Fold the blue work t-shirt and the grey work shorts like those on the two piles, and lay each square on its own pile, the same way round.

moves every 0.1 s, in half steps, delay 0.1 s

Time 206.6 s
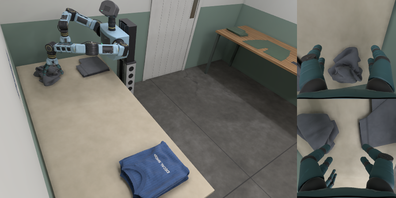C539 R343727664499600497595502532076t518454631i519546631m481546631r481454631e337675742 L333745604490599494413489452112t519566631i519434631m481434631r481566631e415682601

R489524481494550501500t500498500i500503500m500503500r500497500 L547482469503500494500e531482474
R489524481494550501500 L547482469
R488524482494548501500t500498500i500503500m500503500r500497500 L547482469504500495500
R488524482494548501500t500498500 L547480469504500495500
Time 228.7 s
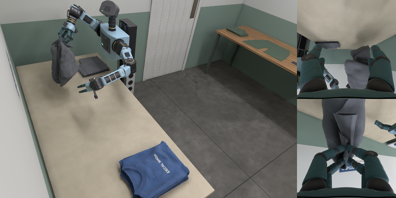C539 R364672601475573437590494457000t518490628i519506627m481508628r481493628e361655707 L413735554457562565416500445112t519566631i519434631m481434631r481566631e486695577

L473518538515498510500
L472518536513500511500e490504499
L472518536512500509500e487500498
L472518536512500509500
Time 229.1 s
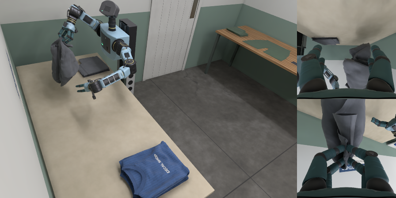C539 R364672601475573437590494457000t518490628i519506627m481508628r481493628e361655707 L408738560454554570417500445112t519566631i519434631m481434631r481566631e485697577

L472518536515500510500
L475518537515500510500
L477516533512500509500
L482512526508500507500
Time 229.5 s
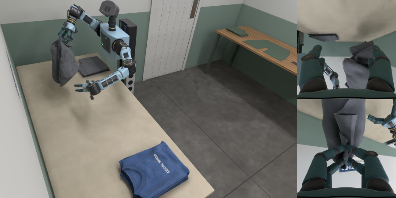C539 R364672601475573437590494457000t518490628i519506627m481508628r481493628e361655707 L403741566451545574416500445112t519566631i519434631m481434631r481566631e484698577

L489506517
L496502509503500501500
hold
hold
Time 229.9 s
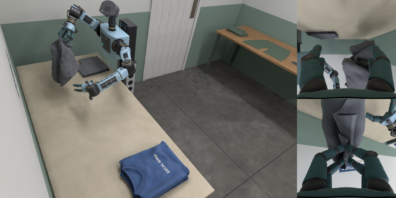C539 R364672601475573437590494457000t518490628i519506627m481508628r481493628e361655707 L401743568450542576416500445112t519566631i519434631m481434631r481566631e483698577

hold
hold
hold
hold
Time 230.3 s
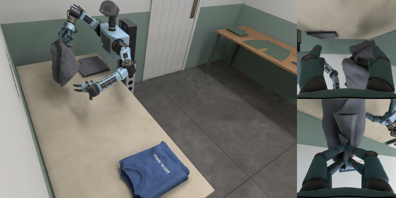C539 R364672601475573437590494457000t518490628i519506627m481508628r481493628e361655707 L401743568450542576416500445112t519566631i519434631m481434631r481566631e483698577

hold
hold
hold
hold
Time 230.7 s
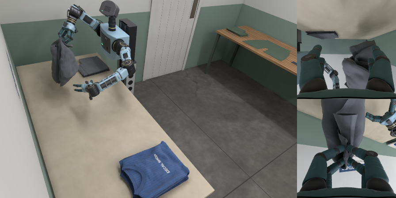C539 R364672601475573437590494457000t518490628i519506627m481508628r481493628e361655707 L401743568450542576416500445112t519566631i519434631m481434631r481566631e483698577

hold
hold
hold
hold
hold
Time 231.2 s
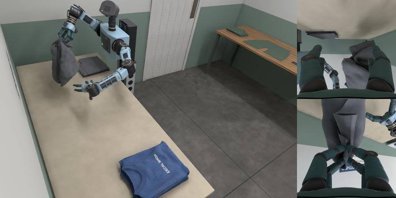C539 R364672601475573437590494457000t518490628i519506627m481508628r481493628e361655707 L401743568450542576416500445112t519566631i519434631m481434631r481566631e483698577

hold
R504494507497494499500 L503498505
R509490511497490499500 L506498506501500502500
R513484516498482501500 L508498507
R518478520500476500500 L511498508504500503500
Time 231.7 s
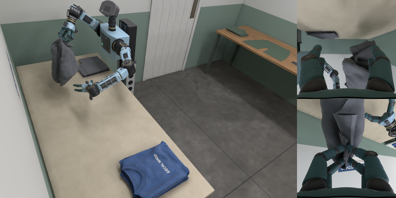C539 R365672602477573436592493460000t518490628i519506627m481508628r481493628e360655708 L401743568450542576416500445112t519566631i519434631m481434631r481566631e483698577

R519476522500472500500i500465471 L516498507
R520476523500472500500 L516498507
R522476522500472500500 L516498507504500503500
R521476521500470500500 L516498507
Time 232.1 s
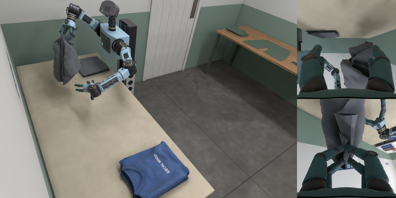C539 R368668604487573433596494474000t518490628i519506627m481508628r481493628e358656710 L404743569450540577416500445112t519566631i519434631m481434631r481566631e485699577

R521474521500470500500 L516498507504500503500
R519476522498470501500 L515498506
R522476522497470499500e491502505 L513498507504500503500
R522476522499470498500 L514498508
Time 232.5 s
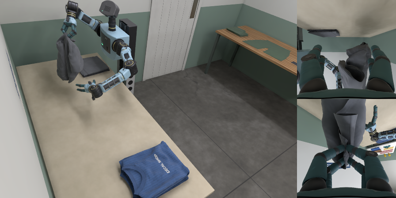C539 R372664607500573432600494493000t518490628i519506627m481508628r481493628e355657712 L406743570449537577417500445112t519566631i519434631m481434631r481566631e487699578

R522474522500472500500 L516498507504500503500
R522474522500472500500 L516498507
R522476522500470500500 L516498507504500503500
R521476521500470500500 L516498507
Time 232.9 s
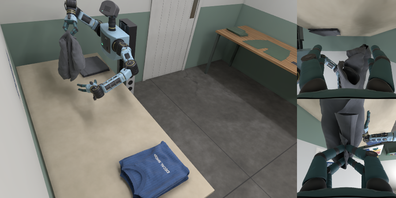C539 R376661610511573433599494509000t518490628i519506627m481508628r481493628e354658713 L408743570448535578417500445112t519566631i519434631m481434631r481566631e489699579

R521476521500470500500 L516498507504500503500
R521476521498470501500 L515498506
R521476521499470498500 L516498507504500503500
R521476521499470498500 L514498508
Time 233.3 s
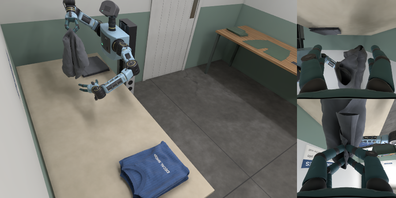C539 R379657613522573436596494526000t518490628i519506627m481508628r481493628e354659711 L411742571448533579417500445112t519566631i519434631m481434631r481566631e491700579

R521476521499472498500 L514500508504500503500
R521476521500472500500 L513500507
R520478519498476501500 L513500507
R516484516498480501500 L510498506501500502500
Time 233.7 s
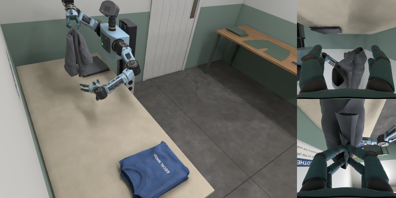C539 R383654616532573440591494540000t518490628i519505627m481508628r481492628e355659710 L413743572447531579417500445112t519566631i519434631m481434631r481566631e493700580

R510488513 L507498505
R505494509500494500500
hold
hold
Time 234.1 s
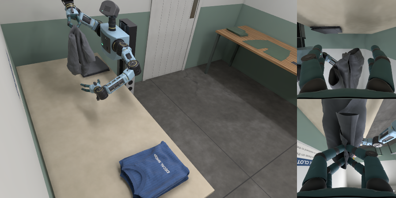C539 R384652617535573442589494545000t518490628i519505627m481508628r481492628e355659709 L413743572447531579417500445112t519566631i519434631m481434631r481566631e493700580

hold
hold
R500498504
hold
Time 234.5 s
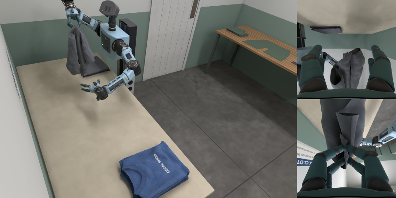C539 R384652617535573442589494545000t518490628i519505627m481508628r481492628e355659709 L414743572447531579417500445112t519566631i519434631m481434631r481566631e493700580

hold
hold
hold
hold
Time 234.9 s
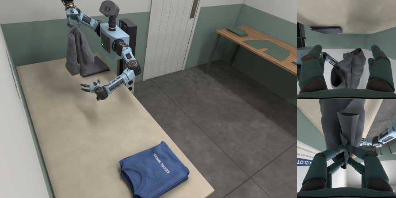C539 R384652617535573442589494545000t518490628i519505627m481508628r481492628e355659709 L414743572447531579417500445112t519566631i519434631m481434631r481566631e493700580

hold
hold
hold
hold
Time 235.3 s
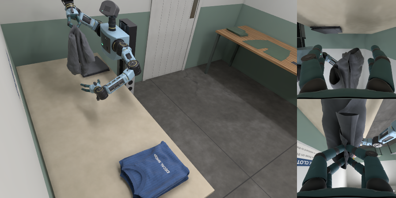C539 R384652617535573442589494545000t518490628i519505627m481508628r481493628e355659709 L414743572447531579417500445112t519566631i519434631m481434631r481566631e493700580

hold
hold
hold
hold
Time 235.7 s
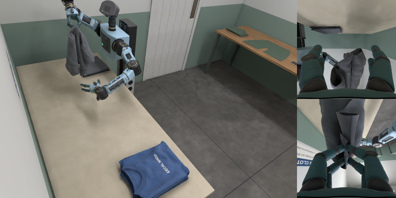C539 R384652617535573442589494545000t518490628i519505627m481508628r481493628e355659709 L414743572447531579417500445112t519566631i519434631m481434631r481566631e493700580

hold
hold
hold
hold
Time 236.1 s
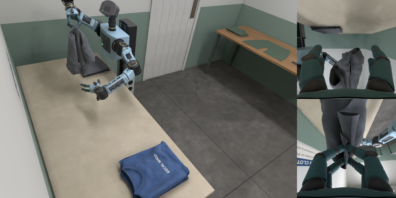C539 R384652617535573442589494545000t518490628i519505627m481507628r481492628e355659709 L414743572447531579417500445112t519566631i519434631m481434631r481566631e493700580

hold
hold
hold
hold
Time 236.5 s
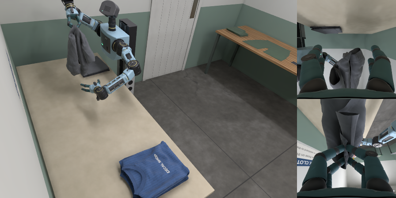C539 R384652617535573442589494545000t518490628i519505627m481507628r481492628e355659709 L413743572447531579417500445112t519566631i519434631m481434631r481566631e493700580

hold
hold
hold
hold
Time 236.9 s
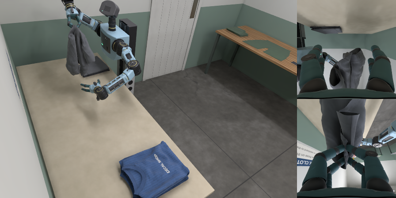C539 R384652617535573442589494545000t518490628i519505627m481507628r481492628e355659709 L414743572447531579417500445112t519566631i519434631m481434631r481566631e493700580

hold
hold
hold
hold
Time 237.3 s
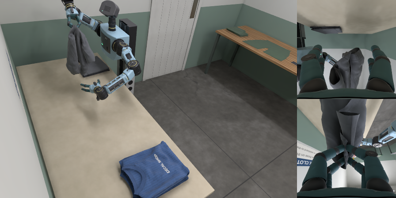C539 R384652617535573442589494545000t518490628i519506627m481507628r481492628e355659709 L413743572447531579417500445112t519566631i519434631m481434631r481566631e493700580

hold
hold
hold
hold
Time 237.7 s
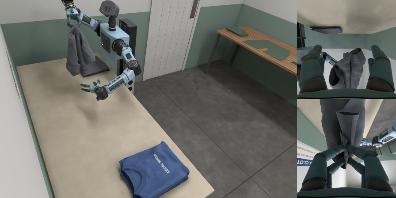C539 R384652617535573442589494545000t518490628i519506627m481507628r481492628e355659709 L413743572447531579417500445112t519566631i519434631m481434631r481566631e493700580

hold
hold
hold
hold
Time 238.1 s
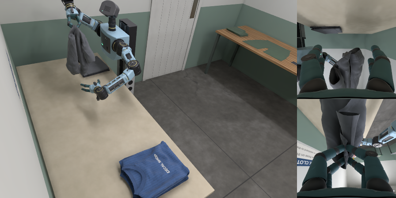C539 R384652617535573442589494545000t518490628i519506627m481507628r481492628e355659709 L414743572447531579417500445112t519566631i519434631m481434631r481566631e493700580

hold
hold
hold
hold
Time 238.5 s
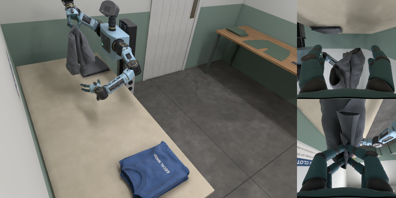C539 R384652617535573442589494545000t518490628i519506627m481507628r481492628e355659709 L414743572447531579417500445112t519566631i519434631m481434631r481566631e493700580

hold
hold
hold
hold
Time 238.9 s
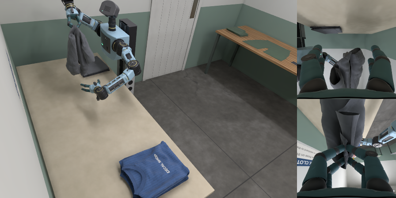C539 R384652617535573442589494545000t518490628i519506627m481507628r481492628e355659709 L414743572447531579417500445112t519566631i519434631m481434631r481566631e493700580

hold
hold
hold
hold
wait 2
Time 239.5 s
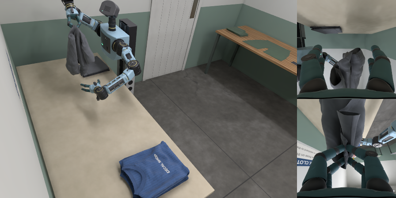C539 R384652617535573442589494545000t518490628i519506627m481507628r481492628e355659709 L414743572447531579417500445112t519566631i519434631m481434631r481566631e493700580

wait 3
L497498502t500498500i500502500m500502500r500498500
L492496502t500494502i500509503m500509503r500491503
L485496502t500496500i500505500m500505500r500496500
L480496502t500497499i500504499r500496499
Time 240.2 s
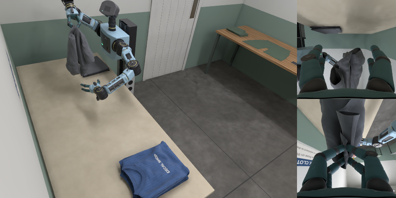C539 R384652617535573442589494545000t518490628i519506627m481507628r481492628e355659709 L413743572447531579417500445112t519564632i519436632m481436632r481564632e493700580

L477496499t500498499
L477496499t500492499i500503499m500507499r500497499
L477496499t500496500i500504500m500503499r500495500
L477496499t500491500i500510500m500508500r500490500
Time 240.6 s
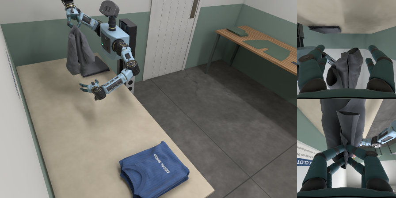C539 R384652617535573442589494545000t518490628i519506627m481507628r481492628e355659709 L409742571447531579417500445099t519556631i519441631m481442632r481558631e489700579

L477494499t500495500i500505500m500504500r500495500
L476494497t500490500i500509500m500510500r500491500
L477494499t500496500i500505500m500504500r500495500
L477496499t500496500i500505500m500509500r500495500
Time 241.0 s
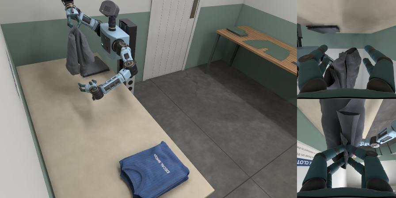C539 R384652617535573442589494545000t518490628i519506627m481507628r481492628e355659709 L405742570447531579417500445082t519548631i519450631m481450631r481550631e486700577

L479496500t500496500i500505500m500504500r500495500
L484496500i500505500m500504500r500495500
Li500505500m500504500r500495500
Lt500486499i500522498m500522498r500478498
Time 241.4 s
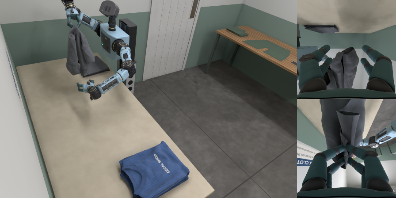C539 R384652617535573442589494545000t518490628i519506627m481507628r481492628e355659709 L402741570447531579417500445073t519544631i519455631m481455631r481544631e483700577

Lt500495500i500508500m500507500r500492500
L500498504t500503500i500497500m500497500r500503500
Lm500490500
Lt500505500r500508500
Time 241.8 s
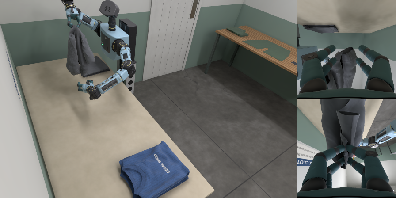C539 R384652617535573442589494545000t518490628i519506627m481507628r481492628e355659709 L401741570447531579417500445062t519540631i519463631m481462631r481537631e483700577

hold
L500496504500502500500t500499500i500499500m500500499r500501500
L500494509503504501500m500501500
L499490514503510501500t500497500i500506500m500506500r500494500
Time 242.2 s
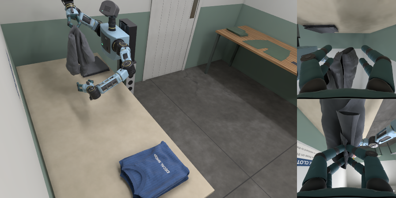C539 R384652617535573442589494545000t518490628i519506627m481507628r481492628e355659709 L401741570448531580416500445069t519542631i519458631m481458631r481542631e483700577

L497486520504514503500t500485498i500524497m500523497r500476497
L496482525505518502500t500495500i500505500m500504500r500495500
L495482528506518503500t500492499i500509499m500509499r500491499
L495480528506518503500t500501501i500495501m500495501r500505501
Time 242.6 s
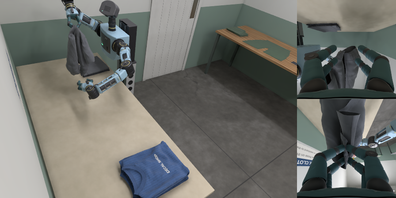C539 R384652617535573442589494545000t518490628i519506627m481507628r481492628e355659709 L401740572453529583413500450046t519533630i519471630m481471630r481529630e481700576

L495480528506520503500
L495480528506520503500t500499501i500499501m500499501r500502501
L495480528506520503500t500498500e467494493
L495480528506520503500t500496499i500506499m500506499r500494499
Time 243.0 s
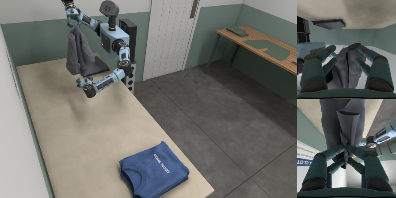C539 R384652617535573442589494545000t518490628i519506627m481507628r481492628e355659709 L400737576461525589408501460050t519533631i519467631m481467631r481533631e477700575

L495480528506520503500t500485496i500523494m500522494r500477494
L495482528506520503500t500498500i500503500m500502500r500497500
L493482529506518503500t500488498i500516496m500516496r500484496
L495482528505518502500t500502502i500494502m500495502r500505502
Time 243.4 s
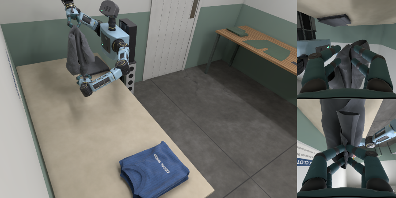C539 R384652617535573442589494545000t518490628i519506627m481507628r481492628e355659709 L399734581471521594404500471026t519523629i519481629m481480629r481520629e473699575

L495484524505514502500
L498488517503510501500
L500494512503506501500r500504501
hold
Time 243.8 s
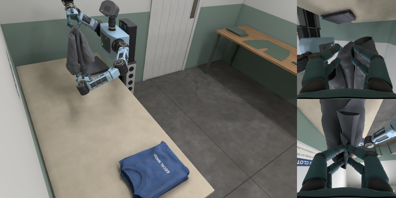C539 R384652617535573442589494545000t518490628i519506627m481507628r481492628e355659709 L399731584479518596402500479032t519524631i519477631m481477630r481523631e469699575

hold
hold
L501496506
L499496510
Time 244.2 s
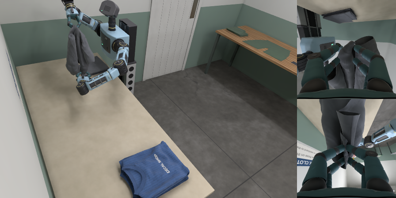C539 R384652617535573442589494545000t518490628i519506627m481507628r481492628e355659709 L399731585480517597402500480034t519525631i519475631m481475631r481524631e469699575

L497494515
L496494518
L496494521
L496496521
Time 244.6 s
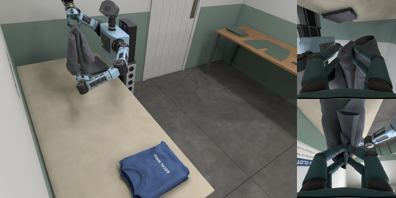C539 R384652617535573442589494545000t518490628i519506627m481507628r481492628e355659709 L398731587480517597402500480034t519525631i519475631m481475631r481524631e470698575

L496496521
L496496521
L496498521
L497498520
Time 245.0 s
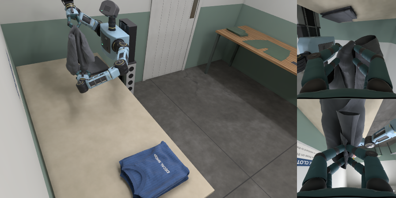C539 R384652617535573442589494545000t518490628i519506627m481507628r481492628e355659709 L397730590481517597402500480034t519525631i519475631m481475631r481524631e471698575

L497498520
L497498520
L499498519
L498500517
